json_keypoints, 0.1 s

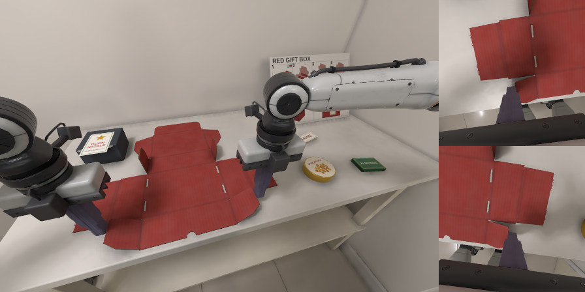R 373 -196 48, 0 1 -100, -3 -100 -1, 0. L 385 180 47, 1 -1 -100, -2 -100 1, 0. Base. Head -16 39. Camera 152 -24 411, 75 -22 -63, -28 -96 0
{"right": {"points": [373.1, -196.6, 167.7, 373.6, -186.0, 47.7, 373.1, -206.0, 47.6]}, "left": {"points": [384.0, 181.8, 167.4, 384.5, 170.2, 47.5, 384.9, 190.2, 47.3]}, "base": [0.0, 0.0, 0.000], "head": [-0.281, 0.680]}

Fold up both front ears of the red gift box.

{"right": {"points": [373.3, -207.4, 147.7, 373.4, -194.5, 27.9, 372.9, -214.5, 27.4]}, "left": {"points": [384.7, 191.3, 147.3, 384.5, 177.7, 27.7, 385.0, 197.7, 27.1]}}
